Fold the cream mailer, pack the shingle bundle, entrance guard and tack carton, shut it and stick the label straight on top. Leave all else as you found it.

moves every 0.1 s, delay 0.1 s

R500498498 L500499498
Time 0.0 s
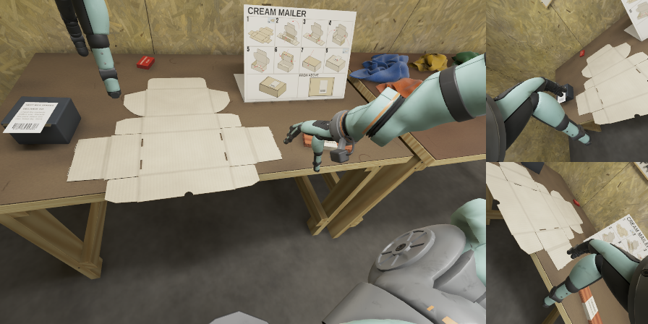C550 R547595339500600500445500583081t513490603i518589604m503590605e593495287 L464537314500600500555500417081t513510603i518411604m503410605e422491242 E465540

E510501
E535505
E567509
E595513
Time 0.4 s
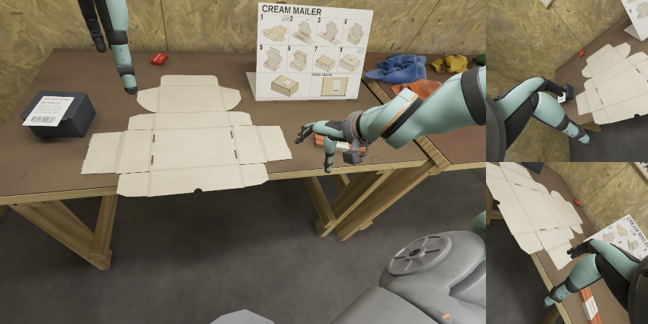C551 R556595335500600500452500588081t513490603i518589604m503590605e597494279 L471537317500600500548500412081t513510603i518411604m503410605e423491248 E470541

L499498499 E607515
E599514
E572510
hold
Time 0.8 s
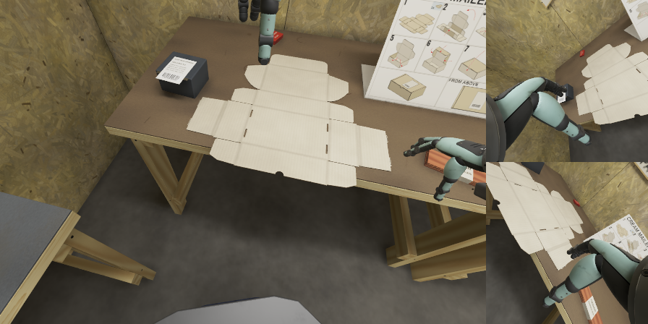C557 R597593300500600500496500600081t513490603i518589604m503590605e609492231 L513535321500600500504500400081t513510603i518411604m503410605e440489281 E497545

hold
hold
hold
hold
hold
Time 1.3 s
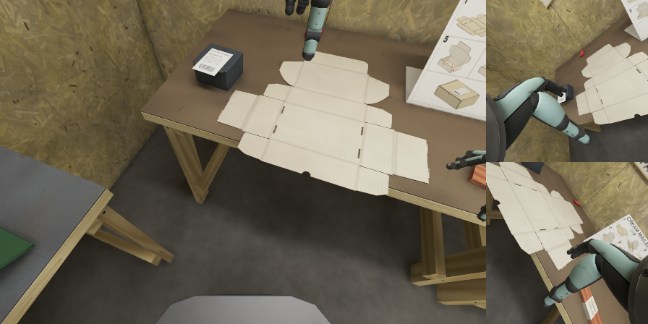C557 R601593294500600500502500600081t513490603i518589604m503590605e609492225 L518535321500600500498500400081t513510603i518411604m503410605e443489284 E500545

hold
R479513500502492503500 L477512501501502500500t500495501i500505501m500505500
R459528500505484507500 L455525505502504500500
R452532502506482508500 L448528507501504499500i500505501m500505500
R451531503506483507500 L447528506501504499500t500495500i500504500m500505500
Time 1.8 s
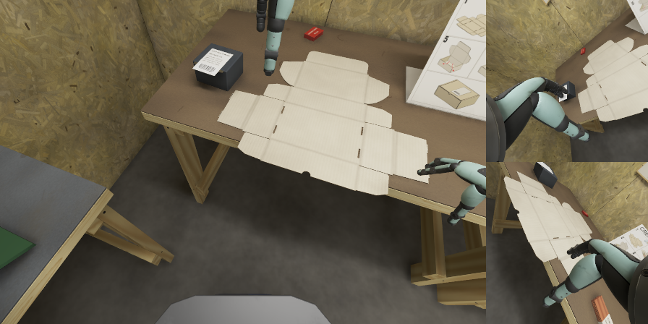C557 R589601295493600504486495599081t513490603i518589604m503590605e617502226 L505542323500600502494502400078t513506604i518416605m503415605e432491286 E500545

R450529504506485506500 L448529505502504500500t500494501i500503501m500501500
R449526505506487505500 L449529505502504501500t500483501i500510501m500505500
R448523506506489504500 L449528505501504501500t500497500i500502500m500502500
R447521505506490503500 L448528506501504500500t500488500i500507500m500505500
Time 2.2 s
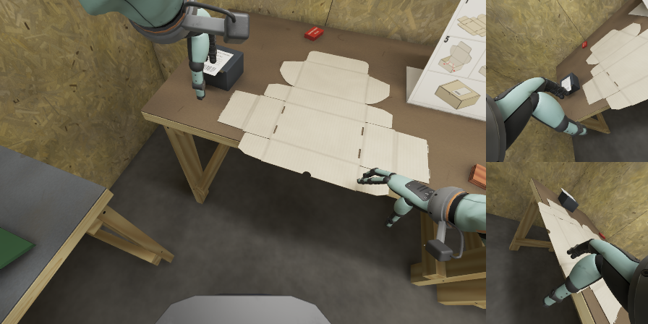C557 R567614298483598510466485593081t513490603i518589604m503590605e631530234 L483556326501600505488505401062t513495605i518423606m504419605e410500285 E500545

R445518499506491502500 L448528506501504500500t500508499i500496499m500499500
R444517493506493501500 L448529506501504500500i500496499m500499500
R445519487507496499500 L449529505502504500500
R447521483506497498500e471573513 L449529505502504500500
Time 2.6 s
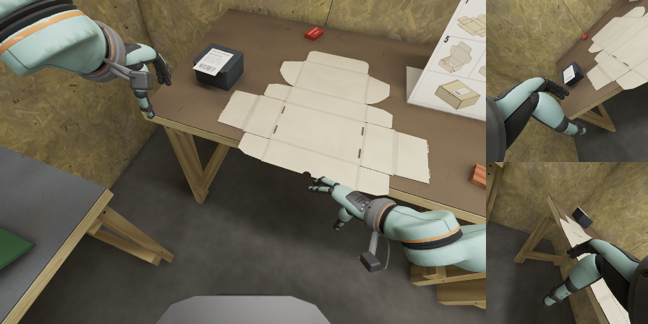C557 R543624298480597517455476586081t513490603i518589604m503590605e630563243 L460569329502600507481507402067t513500605i518421605m504420605e389511276 E500545

R449522480506498497500e463569508 L449528506501504500500
R450523478506500495500e455568500 L449528506501504500500
R450524477505501494500e447564493 L449529506502503500500
R454523478505502493500e447553489 L453526505502503500500
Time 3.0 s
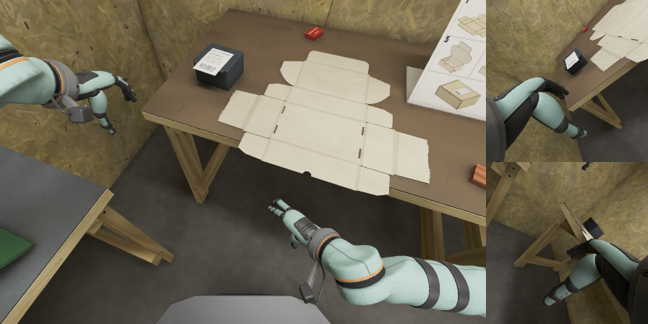C557 R520634290486596525452471583081t513490603i518589604m503590605e614595246 L438583333503600509475509404070t513502604i518420605m504419605e376520262 E500545

R472513486 L472515503
L492504500
R501499499500500500500
hold
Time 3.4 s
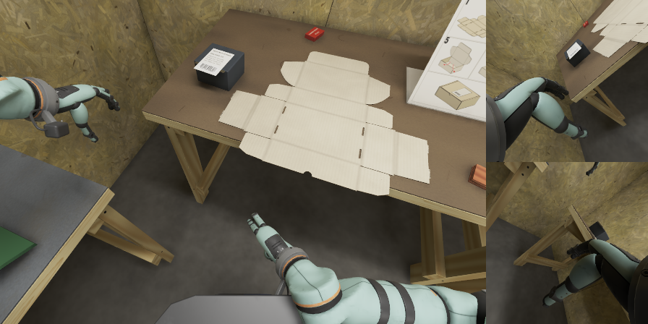C557 R511640286492595529452471583081t513490603i518589604m503590605e600609243 L428589334503599510473510404070t513502604i518420605m504419605e373523256 E500545

hold
R500499499 L500498499
hold
L501497499
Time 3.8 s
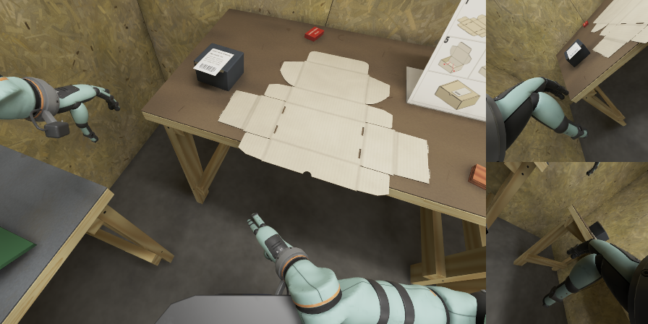C557 R511640286492595529452471583081t513490603i518589604m503590605e600610243 L428589334503599510473510404070t513502604i518420605m504419605e373523256 E500545

L502496499
hold
hold
hold
R500496499e499501491 L500496499501501500500
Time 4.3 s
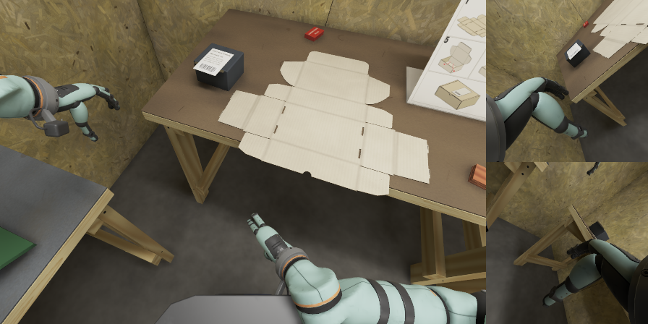C557 R511640286492595529452471583081t513490603i518589604m503590605e600609243 L428588334503599510473510404070t513502604i518420605m504419605e373523256 E500545

R500490500e494502472 L500488498e499497498
R501482500501500500500e489496459 L501479497e498493497
R501475498e486490457 L500474497e499488498
R501472498e483488461 L500472498e500486498
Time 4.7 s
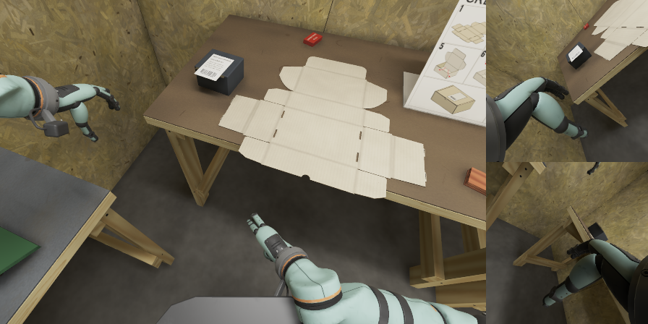C556 R511640289492595529452471583081t513490603i518589604m503590605e595614231 L428588337503599511472511405070t513502604i518420605m504419605e372525257 E500545

R500475499e484487470 L501475499e500486499
R500479500e486485477 L501479500e501487500
R501480500e488484479 L501480501e501487500
R501481499e488483481 L501481500e501487500
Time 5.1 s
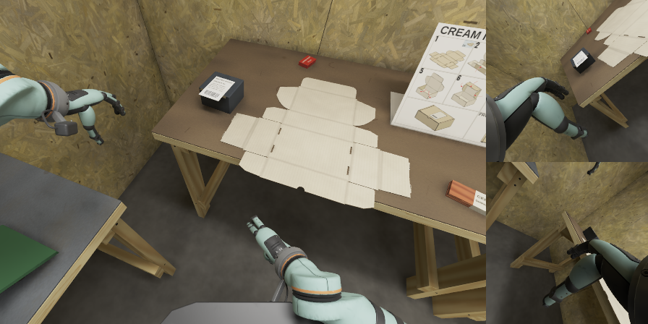C553 R511641295492595529452471583081t513490603i518589604m503590605e589619226 L428589343503599510473511404070t513502604i518420605m504419605e372530262 E500545

R500481499e485484479 L501482499e501488500
R500484499e484484478 L501484499e501491500
R501491498e485486480 L501491500e500496501
R501497499499500500500e488494485 L500498500e500501502
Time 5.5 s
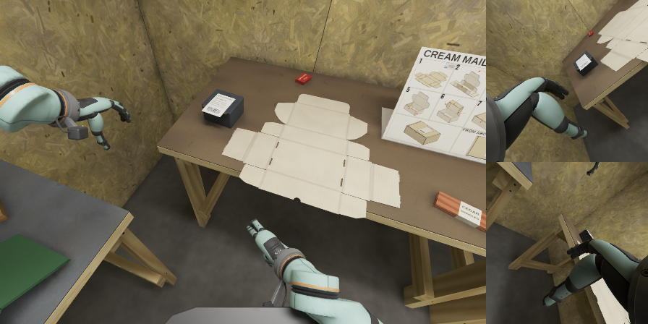C551 R511643300492595529452470583081t513490603i518589604m503590605e583622223 L428591348503599510472511404070t513502604i518420605m504419605e372535266 E500545

Le500504501
hold
hold
hold
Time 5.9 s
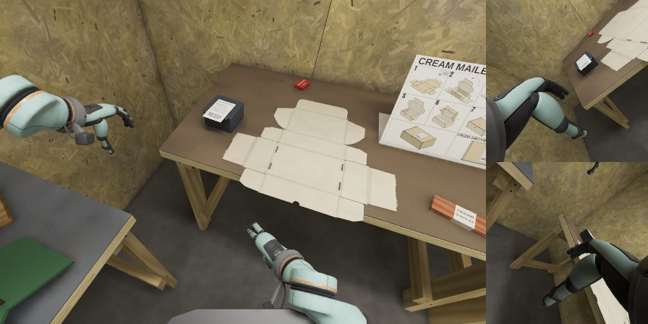C551 R511646301492596528452472583081t513490603i518589604m503590605e580623221 L428594349503599510472511404070t513502604i518420605m504419605e372539268 E500545

B503500497
B512500486
B525500469
B538499454
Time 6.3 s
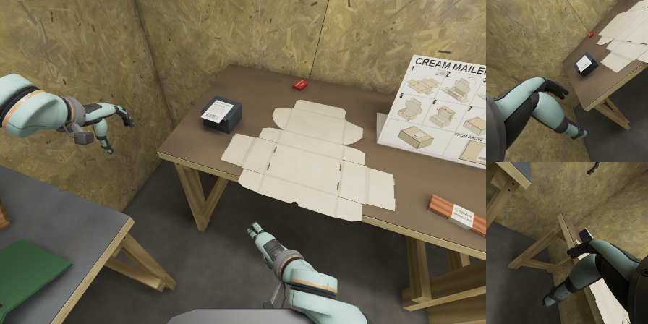C550 R511645302492595529452471583081t513490603i518589604m503590605e581624224 L428593350503599511472512405070t513502604i518420605m504419605e373539275 E500545

B548498444
B554498437
B556497434
B552497438
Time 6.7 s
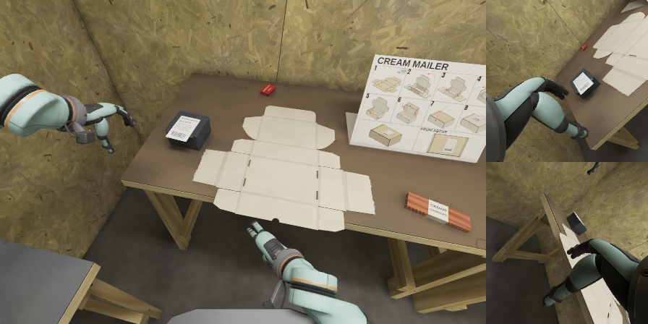C551 R511645301492596528452472583081t513490603i518589604m503590605e581623221 L428594349503599510472511404070t513502604i518420605m504419605e373539268 E500545

B545498446
L502495494 B534499458
B522500474
B509500490
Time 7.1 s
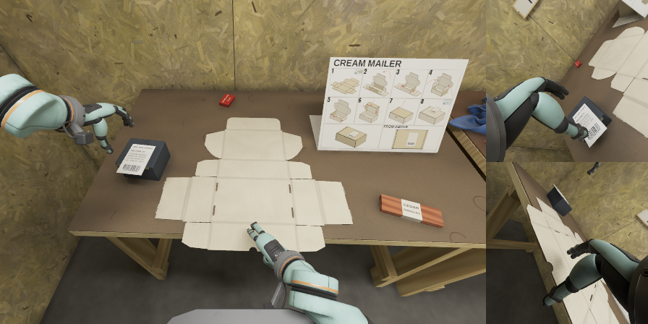C551 R511645299492596528452472583081t513490603i518589604m503590605e580623218 L428594348503599510472510404070t513502604i518420605m504419605e372538265 E500545

hold
hold
hold
hold
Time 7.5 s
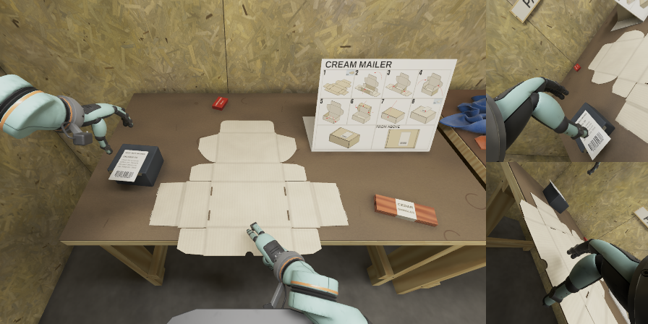C550 R511645301492595529452471583081t513490603i518589604m503590605e580623221 L428593349503599511472511405070t513502604i518420605m504419605e372538268 E500545

hold
hold
hold
hold
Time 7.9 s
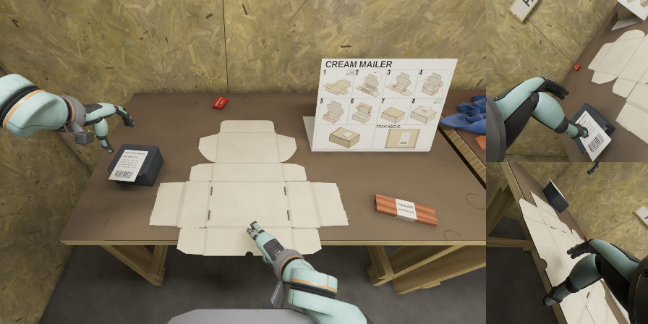C551 R511645300492596528452472583081t513490603i518589604m503590605e580623220 L428594349503599510472511404070t513502604i518420605m504419605e372538267 E500545

hold
hold
L505500500499500498500
L513501499498499493500
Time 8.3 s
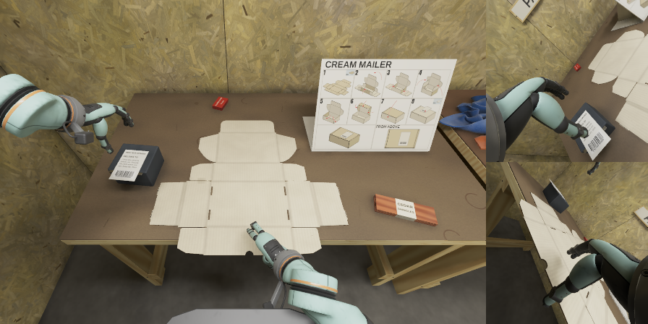C551 R511645301492596529452471583081t513490603i518589604m503590605e580623221 L428594349503599511472511404070t513502604i518420605m504419605e372538268 E500545

L523501498497499487500
L534501497494498480500
L544501496491496473500e507512515
L552498496488495467500e507515515
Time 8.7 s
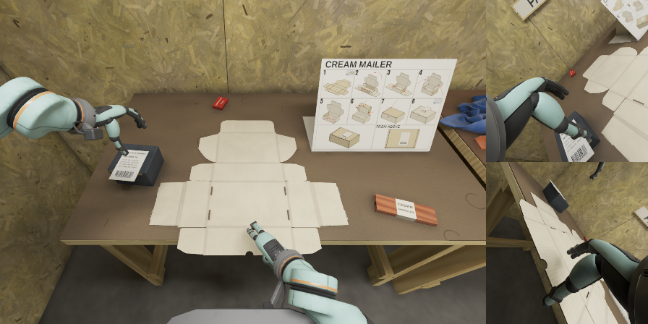C551 R511645301492596528452471583081t513490603i518589604m503590605e580623221 L438595348522597504476510403070t513502604i518420605m504419605e373542271 E500545

L559492496484493461500e509521517
L562486497480490454500e511526518
L562479499475488449500e513529519
L557473503470486445500e516532519
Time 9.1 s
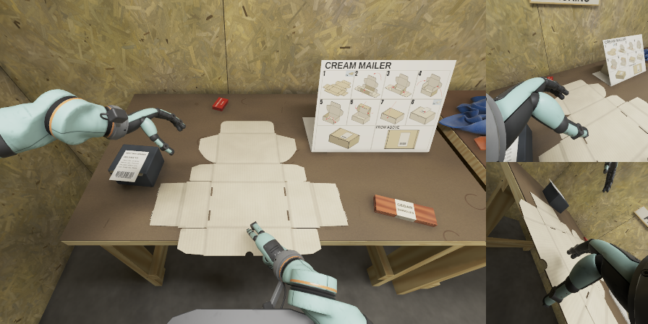C551 R511646301492596528452471583081t513490603i518589604m503590605e580623221 L465592346573567488489494401070t513502604i518420605m504419605e377551278 E500545

L549468510464483441500e518535517
L537465519460481438500
L521466526458480437500
L502470532458479436500e523543506
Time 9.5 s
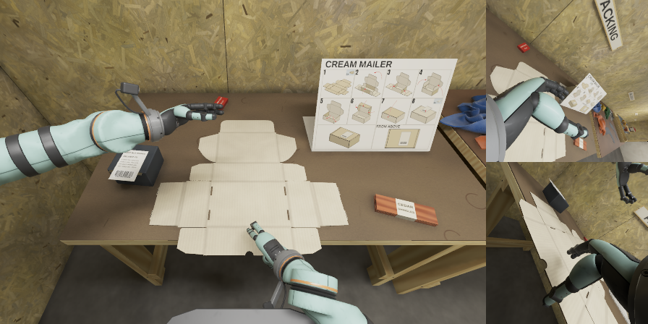C551 R511645300492596528452471583081t513490603i518589604m503590605e580623220 L487576351598481498488449414070t513502604i518420605m504419605e385565286 E500545

L485481536459476437500e524546501
L471498537457473438500e525543498
L464520532455472440500e525540495
L463543522453472444500e526539492
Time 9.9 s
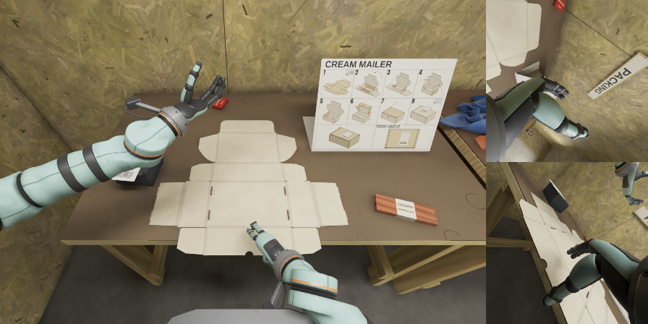C551 R511645300492596528452471583081t513490603i518589604m503590605e580623220 L478568371527430566446432451070t513502604i518420605m504419605e398587286 E500545

L469562511451472448500e527538491
L478571501451474454500e529532493
L489569498452477462500e531522499
L501559502455481469500e534509510
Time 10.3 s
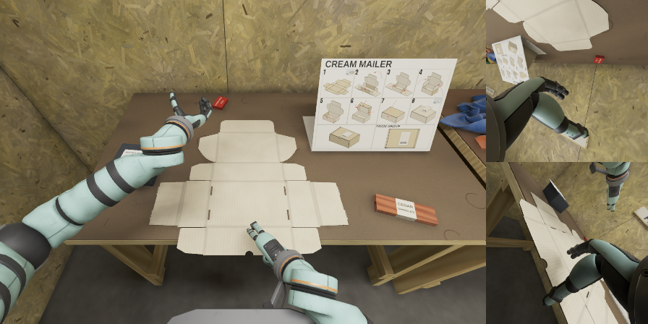C551 R511645300492596528452471583081t513490603i518589604m503590605e580623220 L464598377462501593418453467070t513502604i518420605m504419605e410600283 E500545

L512547505458486473500
L522536503460490475500
L530526497463494477500
L535517490467497478500
